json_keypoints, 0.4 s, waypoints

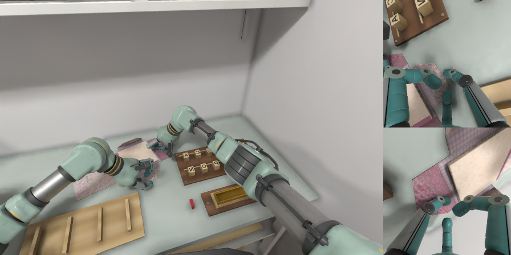R 687 84 13, 26 51 -82, 36 73 57, 10, tips 0 1 146, 17 10 109, -16 10 109. L 504 105 15, 17 -50 -85, -95 -32 0, 10, tips 0 0 147, 16 -10 108, -16 -10 108. Base. Camera 108 -7 566, 78 -8 -62, -10 -100 0
{"right": {"points": [655.9, 23.0, 110.8, 681.5, 73.5, 4.0, 692.4, 95.4, 21.1], "thumb": [0.0, 0.7, 145.9], "index": [16.6, 9.8, 108.8], "middle": [-16.2, 9.5, 108.6]}, "left": {"points": [482.9, 165.3, 116.6, 489.6, 100.0, 15.0, 517.6, 109.6, 15.0], "thumb": [0.0, -0.5, 146.7], "index": [16.2, -9.7, 108.0], "middle": [-16.4, -9.7, 107.9]}, "base": [0.0, 0.0, 0.000]}

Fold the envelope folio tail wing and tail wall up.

{"right": {"points": [655.7, 21.1, 98.0, 676.4, 62.9, -15.2, 694.5, 99.0, 11.9], "thumb": [0.0, -27.4, 155.9], "index": [16.7, 9.8, 108.7], "middle": [-16.3, 9.7, 109.1]}, "left": {"points": [499.6, 175.8, 114.4, 506.1, 110.9, 12.6, 534.4, 120.6, 12.6], "thumb": [0.0, 0.2, 147.2], "index": [16.2, -9.6, 108.8], "middle": [-16.8, -9.7, 108.4]}, "base": [0.0, -0.2, -0.001]}
